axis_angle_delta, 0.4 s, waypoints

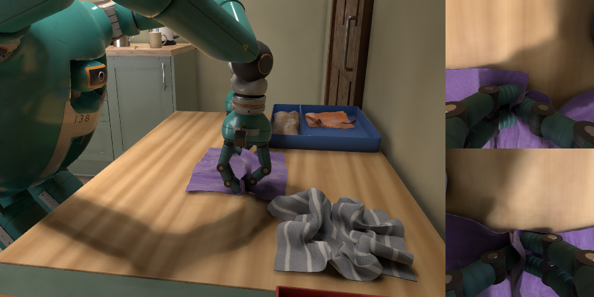R 544 -182 15, -7 0 -100, -100 -1 7, 0, tips 0 -8 143, 12 8 145, -12 8 145. L 519 32 16, 0 0 -100, 100 -4 0, 0, tips 0 5 142, 12 -7 145, -12 -6 144. Base. Camera 626 -845 318, -17 93 -32, 98 18 -1

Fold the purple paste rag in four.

right position: -0.1 0.0 0.0; rotation: -0.04 -1.00 -0.01 2.3; thumb: 0.0 2.5 -1.7; index: 0.0 -2.1 -1.2; middle: 0.0 -2.2 -1.2
left position: 0.0 0.0 -0.1; thumb: 0.0 -2.3 -1.5; index: 0.0 2.0 -1.1; middle: 0.0 2.0 -1.1
base: 0.0 0.0 0.0
